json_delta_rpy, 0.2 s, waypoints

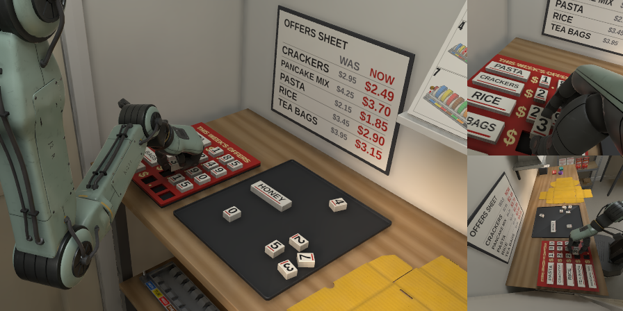R 378 393 56, -6 39 -92, 98 20 2, 16, tips 19 32 149, 20 82 150, 8 52 86, -13 48 77. Camera 100 -685 775, 32 78 -53, 93 -36 2

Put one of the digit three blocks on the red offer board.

{"arm": {"position": {"x": -16.5, "y": 12.8, "z": -6.0}, "rotation": {"roll": 0.5, "pitch": 0.3, "yaw": 5.0}, "grip": 0.01, "thumb": {"thumb_x": 0.1, "thumb_y": 3.5, "thumb_z": -0.6}, "index": {"index_x": -0.1, "index_y": -3.4, "index_z": -0.6}, "middle": {"middle_x": -0.1, "middle_y": 0.0, "middle_z": -0.2}, "ring": {"ring_x": 0.0, "ring_y": 0.0, "ring_z": -0.1}}}
